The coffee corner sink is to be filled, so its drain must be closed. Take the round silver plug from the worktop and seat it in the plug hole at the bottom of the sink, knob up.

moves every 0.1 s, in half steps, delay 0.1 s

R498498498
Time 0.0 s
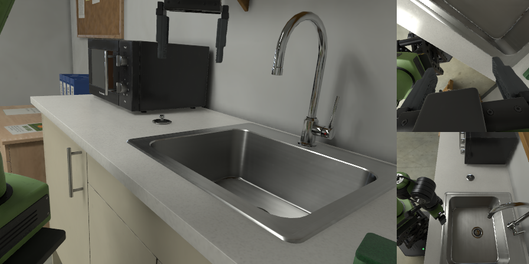C515 R493509388500600500599500489094e432455368

R495500508502500500500
R492502527504502500495
R483506549506504498500
R477510572508506497494
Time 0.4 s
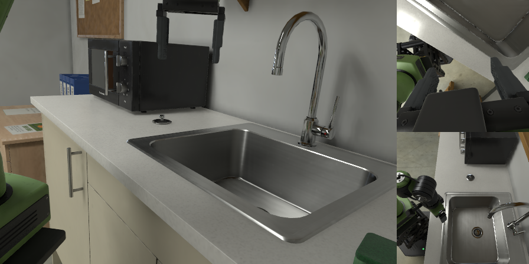C515 R492509392500600502599500487089e432455368

R470512588512508497500
R469516598514508495495
R467516603514508495500
R467516603514508497495
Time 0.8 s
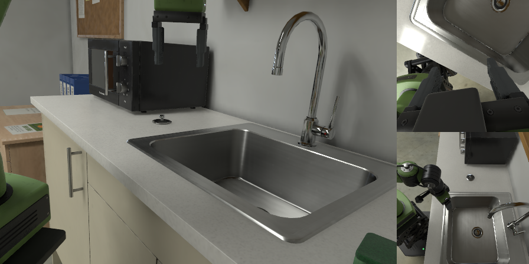C515 R486513411504599510598498482078e429455371

R469518602514508497500
R469520602516508495494
R469522602516508495500
R469522602516510497495
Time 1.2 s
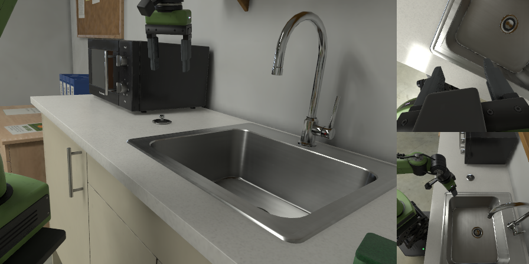C515 R480517433507598519597498476067e429456376

R471524602514508497500
R471524602514508495495
R473526600514508495500
R473528600516508495494
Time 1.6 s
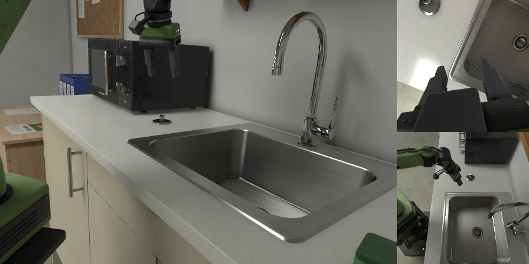C515 R474523455511596528595498470057e430458384

R475532600516508495500
R477536598516508495495
R481542596514510495500
R483548593514510495500
